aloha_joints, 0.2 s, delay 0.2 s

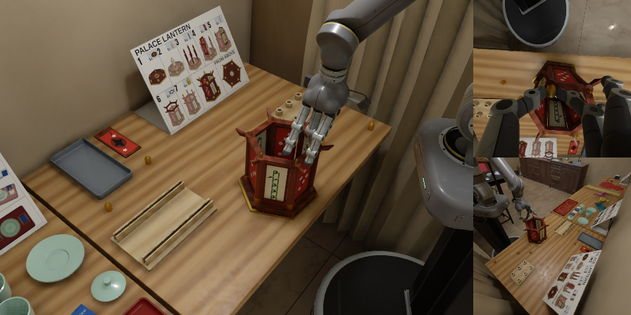R joints 22 4 9 138 -9 44 -86, 396 -70 235, 2 3 -100, 49 87 3, 14, tips 0 -22 175, 30 99 175, 0 15 177, -30 103 173. Torso joints 806. Base. Camera 488 805 969, 10 -71 -69, -99 -15 2
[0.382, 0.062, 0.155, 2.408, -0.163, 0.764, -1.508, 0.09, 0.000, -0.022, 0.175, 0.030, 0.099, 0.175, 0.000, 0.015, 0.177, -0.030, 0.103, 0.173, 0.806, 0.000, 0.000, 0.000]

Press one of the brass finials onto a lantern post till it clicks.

[0.380, 0.086, 0.153, 2.416, -0.157, 0.725, -1.496, 0.00, 0.000, 0.002, 0.164, 0.030, 0.098, 0.175, 0.000, -0.018, 0.159, -0.030, 0.108, 0.170, 0.806, 0.000, 0.000, 0.000]
